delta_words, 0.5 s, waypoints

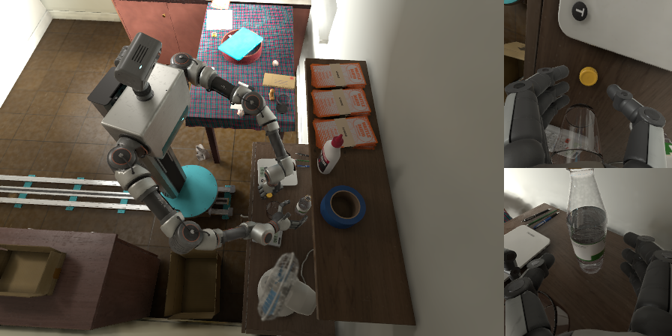R 230 1256 372, 73 37 57, 62 0 -79, 93, tips 0 -57 145, 23 55 147, 0 55 147, -23 55 147. L 113 1318 492, 0 100 0, 97 0 24, 52, tips 0 36 145, 23 -34 147, 0 -34 146, -23 -34 146. Base. Camera 1370, 1 90 44, 100 -1 0

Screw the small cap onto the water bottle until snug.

R right 40 down 22 away 29 close 14t500516500i500492500m500492500r500492500 L right 2 down 31 away 1 tipaway 0 close 3t500498500i500501500m500501500r500501500 B500500500
